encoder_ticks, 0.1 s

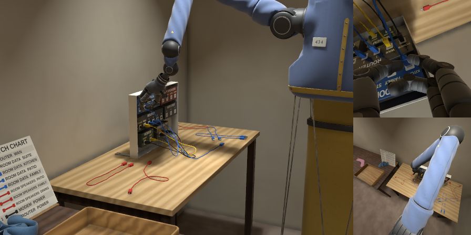R joints -7 117 -44 121 -39 -35 129, 399 -872 1095, 15 -59 -79, 94 -16 30, 0, tips 0 -29 165, 15 -1 170, -15 -25 119. Torso joints 915. Base. Camera 2126 532 1573, -80 -55 -23, -57 82 0
1969,3383,1553,3419,1601,1649,3514,0,0,-29,165,15,-1,170,-15,-25,119,915,0,0,2048

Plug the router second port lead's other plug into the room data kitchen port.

1970,3384,1550,3415,1605,1655,3508,0,0,-18,161,15,-20,157,-15,-25,119,915,0,0,2048
